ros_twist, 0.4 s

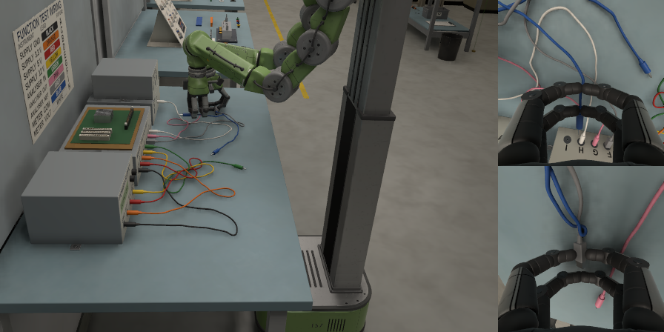R 406 -250 5, -21 -11 -97, 97 10 -22, 10, tips 19 -13 130, 18 13 131, -18 5 130, -18 -5 130. L 469 -7 76, -1 0 -100, -23 97 0, 0, tips 18 7 131, 18 -5 132, -18 -9 130, -18 7 130. Base. Camera 411 1590 781, -7 -87 -49, -100 5 5

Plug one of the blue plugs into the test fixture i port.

right_twist: {linear: {x: 0.000, y: 0.000, z: 0.000}, angular: {x: 0.00, y: 0.00, z: 0.00}}
right_gripper: {position: 0.000}
right_thumb: {thumb_x: 0.000, thumb_y: 0.000, thumb_z: 0.000}
right_index: {index_x: 0.000, index_y: 0.000, index_z: 0.000}
right_middle: {middle_x: 0.000, middle_y: 0.000, middle_z: 0.000}
right_ring: {ring_x: 0.000, ring_y: 0.000, ring_z: 0.000}
left_twist: {linear: {x: 0.003, y: 0.000, z: 0.002}, angular: {x: -0.01, y: -0.01, z: -0.01}}
left_gripper: {position: 0.000}
left_thumb: {thumb_x: 0.000, thumb_y: 0.009, thumb_z: 0.007}
left_index: {index_x: 0.000, index_y: -0.012, index_z: 0.010}
left_middle: {middle_x: 0.000, middle_y: -0.012, middle_z: 0.009}
left_ring: {ring_x: 0.000, ring_y: 0.010, ring_z: 0.010}
cmd_vel: {linear: {x: 0.000, y: 0.000}, angular: {z: 0.000}}
